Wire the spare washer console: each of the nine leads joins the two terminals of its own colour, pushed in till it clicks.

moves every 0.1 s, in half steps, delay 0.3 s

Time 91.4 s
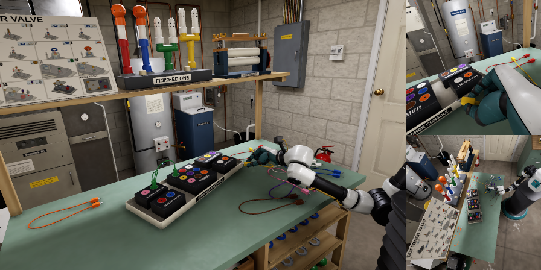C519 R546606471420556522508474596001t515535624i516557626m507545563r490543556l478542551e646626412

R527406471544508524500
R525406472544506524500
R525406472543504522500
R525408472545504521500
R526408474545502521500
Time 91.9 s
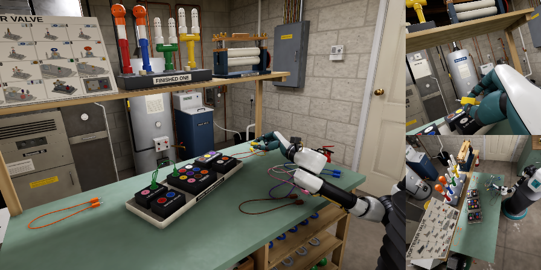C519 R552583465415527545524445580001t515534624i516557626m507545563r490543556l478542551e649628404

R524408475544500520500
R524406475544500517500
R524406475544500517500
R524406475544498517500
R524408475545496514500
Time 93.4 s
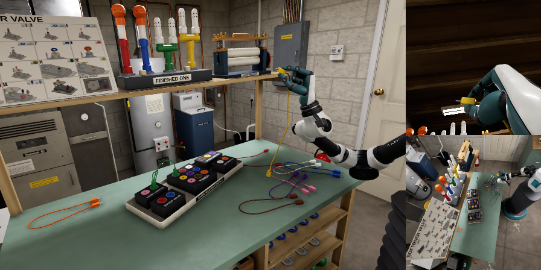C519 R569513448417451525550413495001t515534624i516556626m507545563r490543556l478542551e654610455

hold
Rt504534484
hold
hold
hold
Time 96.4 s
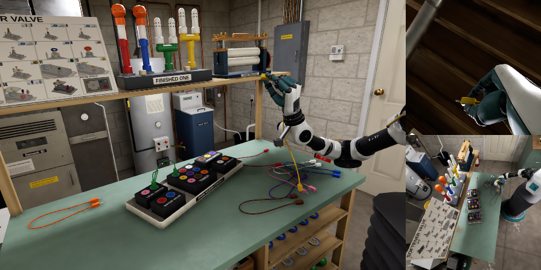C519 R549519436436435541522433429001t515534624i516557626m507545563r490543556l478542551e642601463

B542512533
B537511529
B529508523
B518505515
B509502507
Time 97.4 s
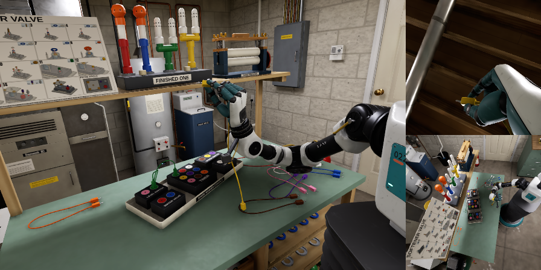C519 R506519412430435530534434433001t515534624i516557626m507545563r490543556l478542551e590600455

hold
hold
hold
hold
R522498476508504506500t504532486i507467483
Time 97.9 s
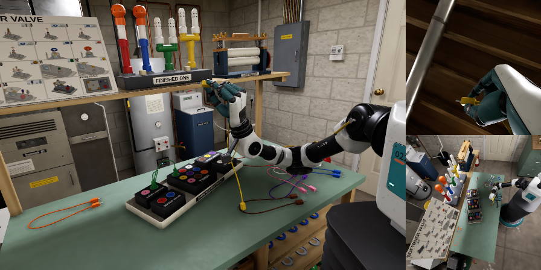C519 R506519412430435530534433433001t515534624i516557626m507545563r490543556l478542551e590601454

R543500452517506513500t503527489i506471486
R562504433525510519500t502524491i505474488
R567510429528510522500t502522492i505475489
R553516445523508518500t502520493i504477491
R534520463515506512500t502519494i504479492
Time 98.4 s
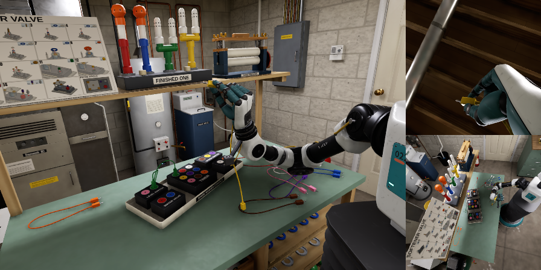C519 R513519404436427526535443426002t515534624i516557626m507545563r490543556l478542551e592602454

R515520480t501518494
R505516490i503480492
R501510496t501518494
R499508498i503481493
R499508498t501517495
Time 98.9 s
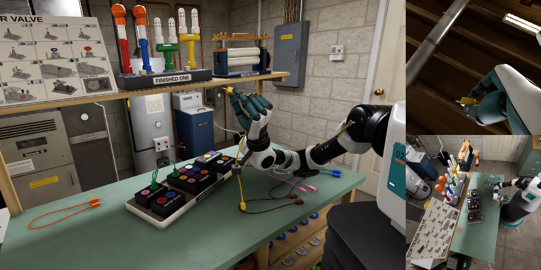C519 R521523396445419521536454419002t515533624i516557626m507545563r490543556l478542551e596604453

R499508498
R501508497
R501508497
R499508498
R497510499
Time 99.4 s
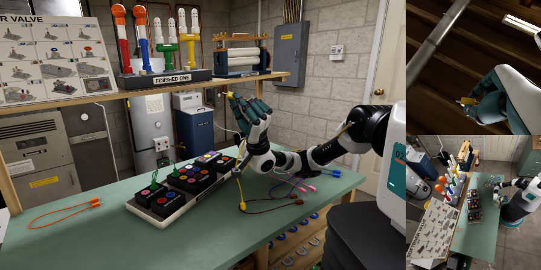C519 R521526396445419520536455419003t515533625i516557626m507545563r490543556l478542551e597604453

R492512509499506498500
R485514520497510497500
R476516535496518495500
R468518544496522493500
R464518552496526493500
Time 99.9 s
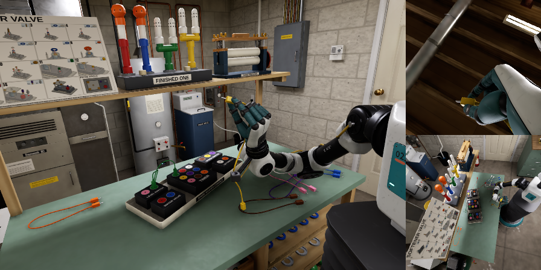C519 R520529398444420522534454418003t515533625i516557627m507545563r490543556l478542551e599605452

R463518554492528494500
R461516559488532502500
R460512564481534513500
R460504564473534526500
R461500561462532538500
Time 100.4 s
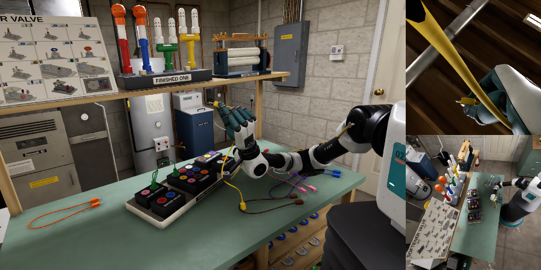C519 R512535411447424537515449416003t515533625i516557627m507545563r490543556l478542551e600604454

R468494549452528541500
R475490538445522539500
R486486528439516537500
R494488525435510534500
R497492524432504529500
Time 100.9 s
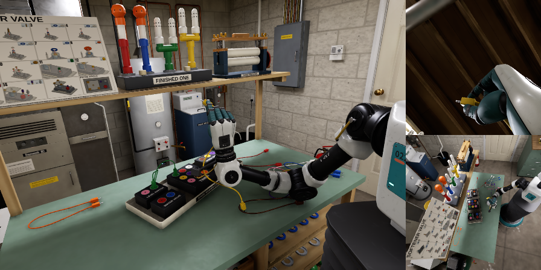C519 R504536427480431569510428431003t515533625i516557627m507545563r490543556l478542551e586615435

R500496525428498526500
R497504524428492519500
R495510523429488515500
R489520518428484513500
R485524513430480511500
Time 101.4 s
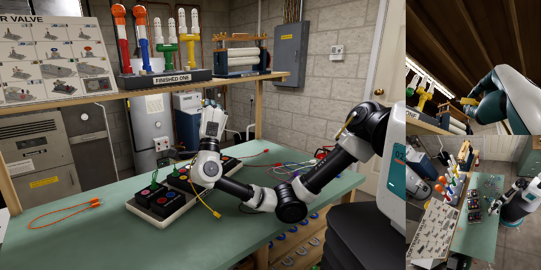C519 R503536435497477597529407479003t515533625i516557627m507545563r490543556l478542551e565615408

R477532508434476503500
R471536507439474495500
R466544513451478478500
R463552527464480461500
R463558540479486444500
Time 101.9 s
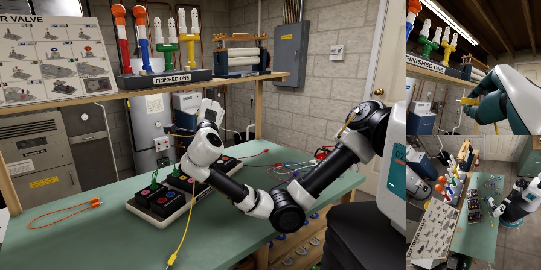C519 R497546439481534592534414539003t515533625i516556626m507545563r490543556l478542551e554608390

R462562550488488432500
R461562555493490429500
R461564555493490429500
R462564550491486429500
R465568547490480432500
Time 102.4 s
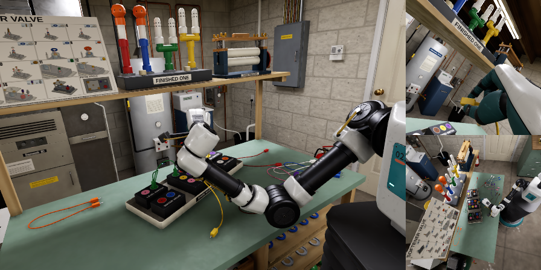C519 R488561448491562578493421561003t515533625i516556627m507545563r490543556l478542551e552606393

R468570544486470437500
R471572539481462443500
R470572535476456445500
R471572533474456447500
R474572530476460453500
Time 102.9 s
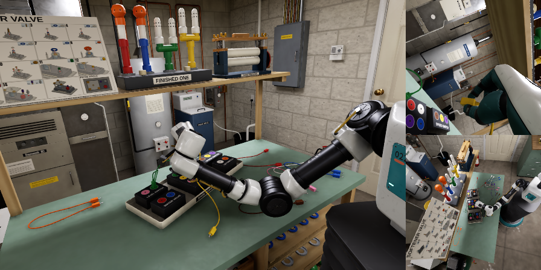C519 R479579461516566573442446561003t515533625i516556627m507545563r490543556l478542551e551604403

R479572526481466462500
R489572518488476477500
R498566513494488487500
R503558508
R504542505
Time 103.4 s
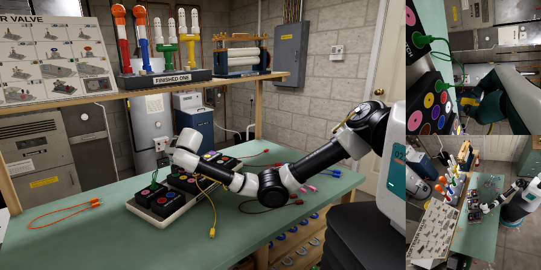C519 R473598468521572567411486543003t515533625i516556627m507545563r490543556l478542551e552603412

R503522503
R503504501
hold
hold
R503504495501498497500
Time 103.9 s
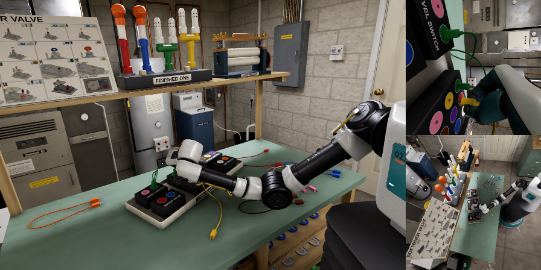C519 R473610471521572566409490540003t515533625i516556627m507545563r490543556l478542551e556606414

R502514493503498495500
R503516495
R501512497
R501508497
R501508497
R501504497
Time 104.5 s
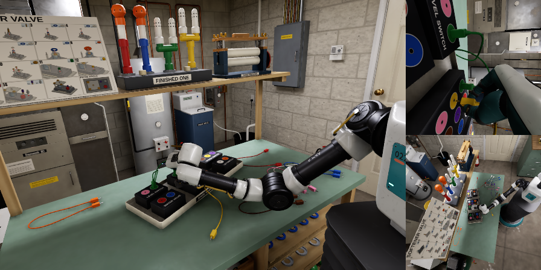C519 R473613470522571567409492540003t515533625i516556627m507545563r490543556l478542551e557607414

R503504497
hold
R504502499
hold
hold
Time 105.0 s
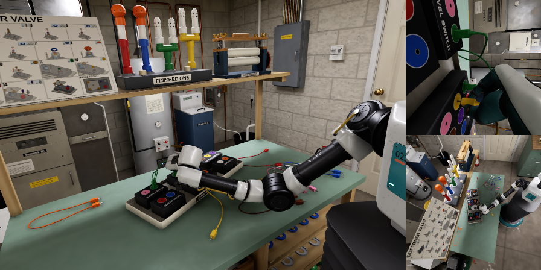C519 R473614470522571567409491540002t515533625i516557627m507545563r490543556l478542551e557608414

Rt503525490i505473488m500500501l500499501
Rt505535484i508463480
R504504499t505536483i508463479
R504508501m500500499
R504512501i508463479l501501499
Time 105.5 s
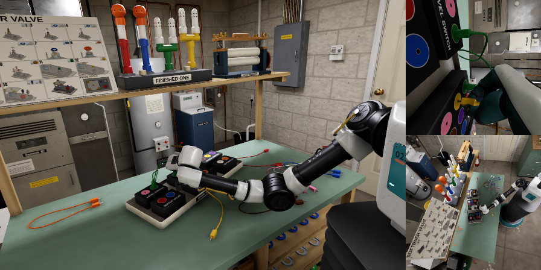C519 R473615470522571567409491540002t515534625i516557627m507545563r490543556l478542551e557608414

R504512501
R506514498
R508516497
R508518497
R508522499
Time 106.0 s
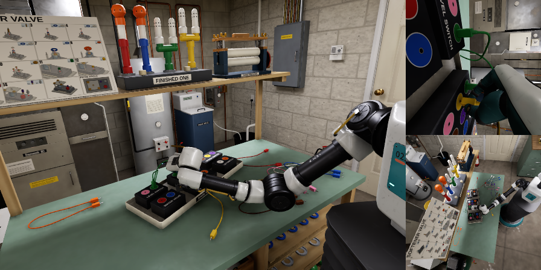C519 R473616470522571567409491539001t514534624i516556626m507545563r490543556l478542551e558608414

R508524499
R508522499
R508520497
R508520497
Rt508533484
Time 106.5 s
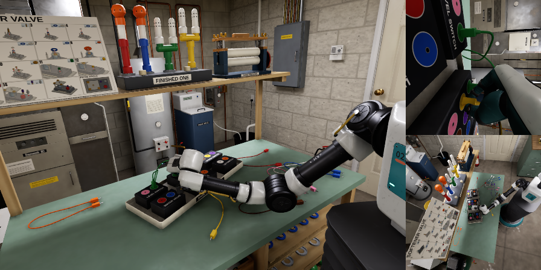C519 R473617470521571568409490539001t514535624i516557627m507545563r490543556l478542551e559609414

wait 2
R506510498
R504504499
R503496497
R503492497
R503492497
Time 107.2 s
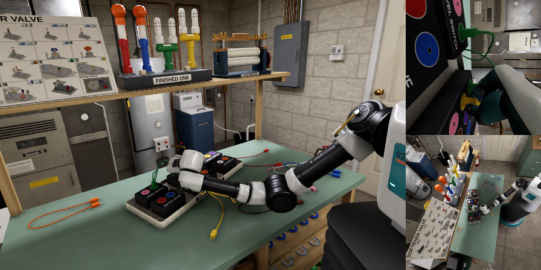C519 R473618470521571567409490539001t513536624i516557627m507545563r490543556l478542551e559609414

R503492497
Rt508534484
hold
hold
Rt504518494i504479492
Rt499500500i500499500
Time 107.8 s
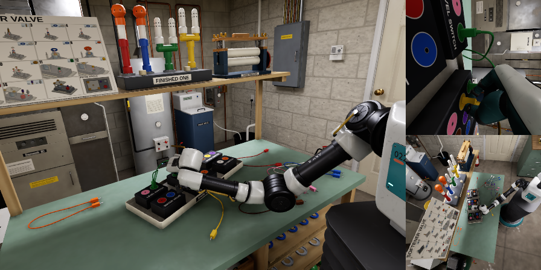C519 R473617470522571567408492539001t515535624i516557627m507545563r490543556l478542551e558609413

Rt499498500i498502500
Rt498496500i495503499
Rt499490499i497510498m500499503r500499502l500499501
Rt500489500i498512497m500497504r500500504l501497503
Rt501495500i499508499m500499507r500499504l500499504
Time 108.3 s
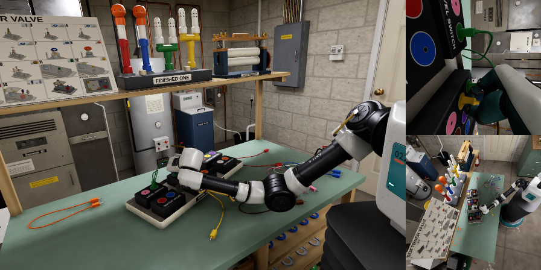C519 R473617470522571567409492540004t515533624i517560627m507545563r490543556l478542551e558609413

Ri500502500m499500506r500498506l500499503
Rm499501506r500498505l500499505
Rt500501500i500498500m500500502r500499504
Rm500500502l501500504
Rm500500502r500500502
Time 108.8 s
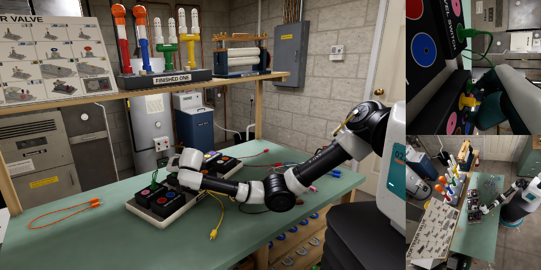C519 R473617470522571567409492540017t515525624i515570625m506543570r490541562l478540555e558608413

R500490494
R497482484m500501502
R494468468m500501501
R491452453
R491446435498498501500
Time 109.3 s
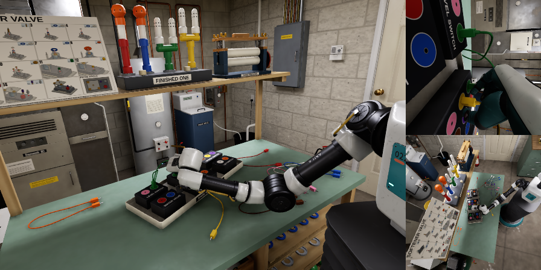C519 R473617470522571567409492540016t515525624i515569625m506543573r490540566l479539560e558608413

R503452419495492504500
R517470404487484511500
R531490395479476520500
R533508396472472530500
R532520405465472541500
